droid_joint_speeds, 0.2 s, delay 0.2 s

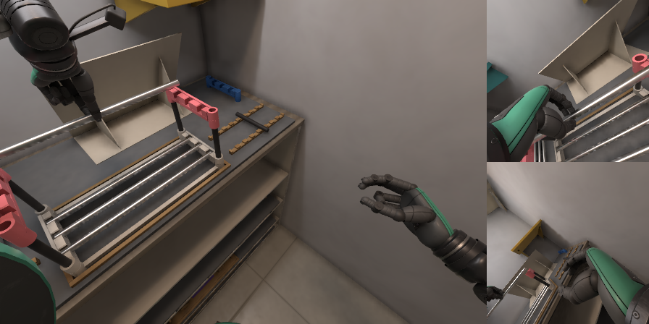R joints 6 77 -41 118 -139 -27 -74, 411 -149 144, 8 100 1, 100 -8 0, 27, tips 15 26 124, 24 68 126, 6 68 126, -10 40 66, -21 40 59. L joints -2 98 15 124 65 -97 93, 408 424 244, 0 0 -100, -49 -87 0, 11, tips 15 -33 124, 24 -59 126, 6 -59 125, -10 -43 56, -22 -42 51. Torso joints 305. Base. Head 14 43. Camera 108 20 501, 66 18 -73, 25 -97 -2

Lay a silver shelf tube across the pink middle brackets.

[0.00, 0.01, 0.00, 0.00, 0.00, -0.01, 0.00, 0.71, 0.000, 0.000, 0.000, 0.000, 0.000, 0.000, 0.000, 0.000, 0.000, 0.000, 0.000, 0.000, 0.000, 0.000, 0.000, -0.10, 0.11, 0.00, 0.02, 0.02, 0.03, 0.14, 1.00, 0.000, 0.000, 0.000, 0.000, 0.000, 0.000, 0.000, 0.000, 0.000, 0.000, 0.000, 0.000, 0.000, 0.000, 0.000, 0.000, 0.000, 0.000, 0.00, 0.00, 0.00]
